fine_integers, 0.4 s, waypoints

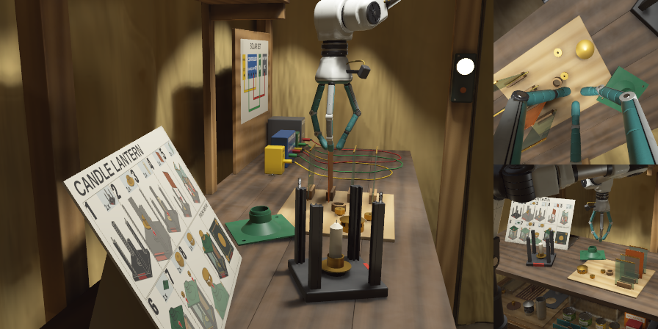R 566 -253 186, -1 2 -100, 90 43 0, 20, tips 0 -17 200, 14 8 199, -14 8 199. Camera 513 933 402, 21 -95 -22, -98 -21 0
56571,-25310,18569,-16719,-26379,-187,1977,0,-1668,19954,1385,833,19929,-1389,800,19936

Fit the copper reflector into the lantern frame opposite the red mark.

57999,-42824,17623,-22695,-21430,235,2010,0,-1655,19911,1409,859,19939,-1424,809,19946
